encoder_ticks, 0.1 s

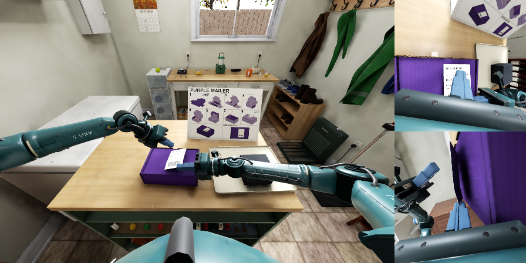R joints 53 42 -86 103 -25 12 -10, 437 30 103, 23 95 -21, -4 -20 -98, 0. L joints 81 41 -91 95 -85 47 34, 533 70 138, 23 -57 -78, -32 -81 50, 0. Torso joints 479. Base. Camera 115 -9 539, 78 -7 -63, -9 -100 0
2656,2521,1065,3215,1768,2186,1930,0,2974,2518,1010,3126,1079,2579,2434,0,479,0,0,2048

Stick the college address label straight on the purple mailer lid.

2641,2518,1072,3209,1766,2190,1919,0,2946,2485,990,3111,1037,2540,2460,0,480,0,0,2048
